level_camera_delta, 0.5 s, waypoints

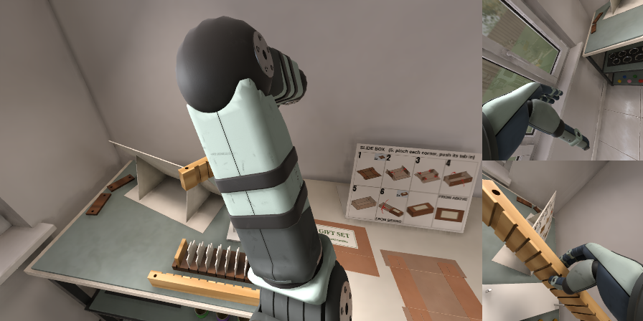R -24 346 499, 0 100 -1, -69 0 73, 16, tips 13 24 104, 20 53 105, 6 53 105, -9 36 47. L -462 342 -219, 0 100 -1, 72 -1 -69, 81, tips 13 10 103, 18 -89 104, 3 -89 105, -11 -90 102. Base. Head -61 38. Camera 694, 0 61 79, 100 0 0

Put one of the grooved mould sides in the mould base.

R499500501500500500485t502520493i499489496m499490496r500500500 L499500501500500500500 B389460501
